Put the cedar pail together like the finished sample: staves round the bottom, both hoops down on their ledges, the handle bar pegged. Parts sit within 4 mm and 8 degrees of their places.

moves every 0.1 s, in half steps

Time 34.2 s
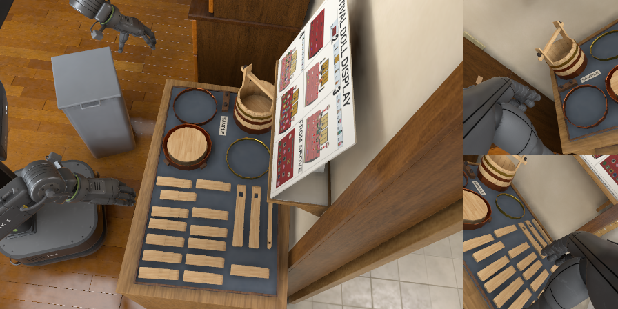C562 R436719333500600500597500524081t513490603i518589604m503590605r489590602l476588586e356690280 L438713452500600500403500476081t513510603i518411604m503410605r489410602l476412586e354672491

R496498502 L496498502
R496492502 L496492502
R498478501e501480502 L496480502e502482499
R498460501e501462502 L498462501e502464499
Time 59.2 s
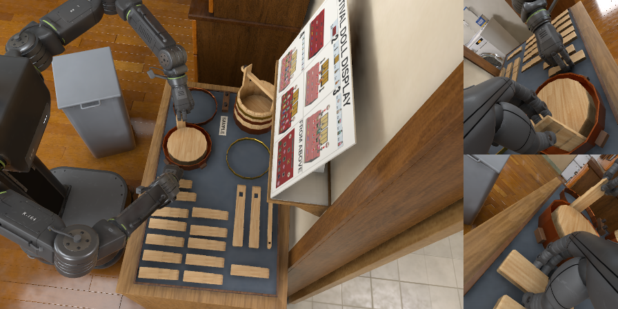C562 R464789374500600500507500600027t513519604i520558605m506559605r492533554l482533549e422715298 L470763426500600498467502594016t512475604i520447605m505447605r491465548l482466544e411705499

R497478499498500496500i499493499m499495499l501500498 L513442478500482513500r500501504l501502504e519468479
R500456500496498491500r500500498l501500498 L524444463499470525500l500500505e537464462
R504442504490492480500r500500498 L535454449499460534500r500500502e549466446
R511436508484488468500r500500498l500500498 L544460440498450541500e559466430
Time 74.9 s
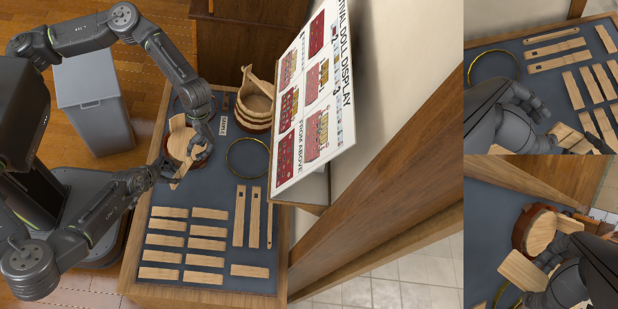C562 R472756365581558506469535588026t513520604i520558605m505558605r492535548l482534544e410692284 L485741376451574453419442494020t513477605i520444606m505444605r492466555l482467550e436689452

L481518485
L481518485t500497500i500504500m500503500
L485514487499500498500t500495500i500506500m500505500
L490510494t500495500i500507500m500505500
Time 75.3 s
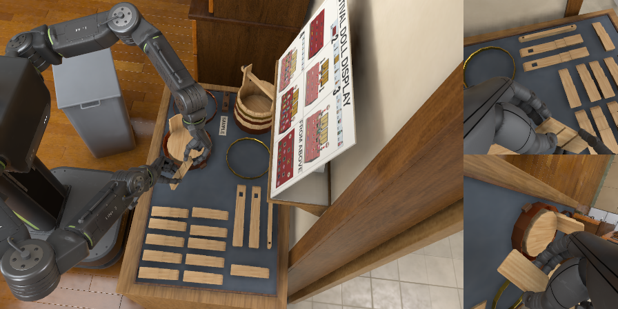C562 R472756365581558506469535588026t513520604i520558605m505558605r492535548l482534544e410692284 L482744373452574453418443494015t513475605i520448606m505446605r492466555l482467550e436690452

Lt500495500i500507500m500505500
Lt500495500i500507500m500505500
L498500501t500495500i500507499m500505500
Lt499500500i499502499m500505500
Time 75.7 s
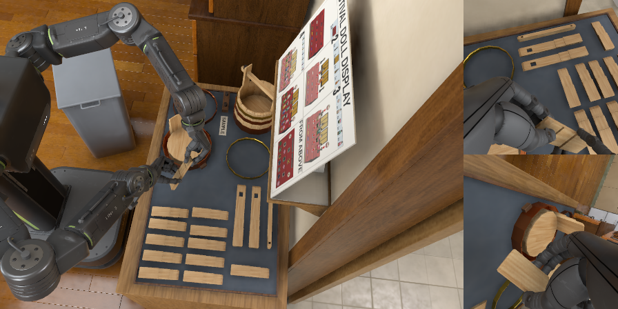C562 R472756365581558506469535588026t513520604i520558605m505558605r492535548l482534544e410692284 L482744373452574453418443495005t513471605i521454607m505453605r492466555l482467550e436690452

Lm500505500
Rt501509498i499495499m500496499r500501499l500501499 Lt500494498i499505499m500501499
Rt500503500i500498500m500499500r500501500l500501500 Lt501488496i499507498m500501498r500500499l501500499
Rt500499500i500501500m500501500r500499500l500500501 Lt501484495i498508497m500503497r500500497l501500498
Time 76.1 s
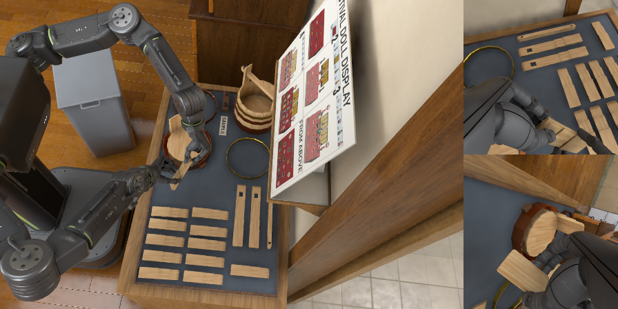C562 R472756365581558506469535588027t513519604i520559605m505559605r492535547l482535543e410692284 L482744373452574453418443495004t513471605i521455606m505454605r492466555l482467550e436690452

Rt500499500i500501500m500501500r500499500l500499501 Lt501484495i498508497m500505497
Rt500498500i500502500m500502500 Lt502485495l500500498
Rt500498500i500503500m500502500 Lm499506497r500500498l500500498
Rt500495500i500506500m500505500r500500501 Lr500500498
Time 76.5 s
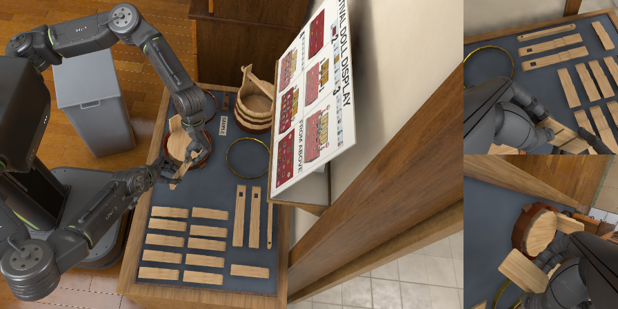C562 R472756365581558506469535588031t513517605i520561606m505561605r492534548l482534544e410692284 L482745373452574453418443495002t512469605i521455606m506453605r492466552l482467547e436690452

Rt500495500i500506500m500506500r500500503l500500502
Rr500499503 Lr500500498l500500498
Rr500499505
Rl501498503
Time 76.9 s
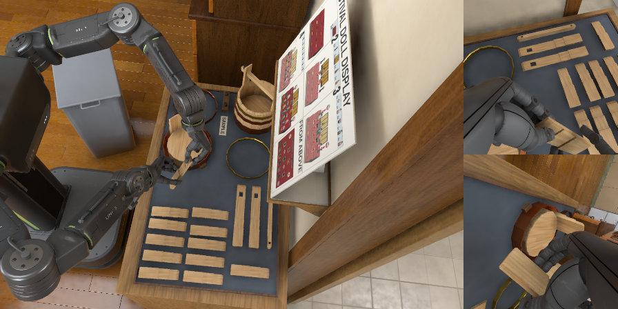C562 R472756365581558506469535588042t513513605i520567606m505567605r492533551l481534546e410692284 L482745373452574453418443495002t512469605i521455606m505453605r492466550l482467545e436690452

Rr499500504l501499504 Lr500499498l500499499
Rr500500502l500500501
Rl500500501
R492496502l500500501
R466478499500502500500r500501501 Lt503486496r499499499l500499499
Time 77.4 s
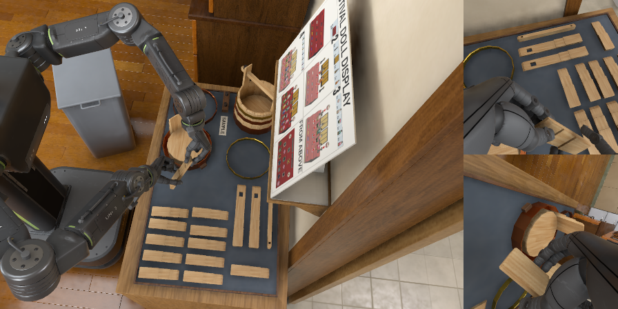C562 R472755365581558506469535588042t513512605i520567606m505567605r492533555l482532549e410692284 L482745373452574453418443495002t512469605i521455606m505453605r492465548l482466544e436690452

R442458495502504504500 L494498505503504496500
R445458487504508512500 L471498532509516482500e487474531
R471472481507516523500m500499500 L444498563516532465500
R515500472512524537500 L425498587522544454500
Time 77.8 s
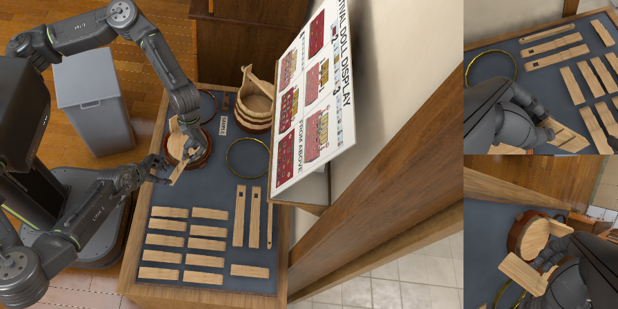C562 R465750363578562503471532590042t513512605i520567606m505567605r492534556l482533550e405690280 L479745377455580460413451499002t513469605i521455606m505453605r491465547l482465543e434686456

R553524467515532548500 L417500597523550448500
R581540462517538556500 L416500600525552447500
R596548459519540560500 L414502601525552447500e434466600
R599552457520542562500 L415504598526552449500e430478597
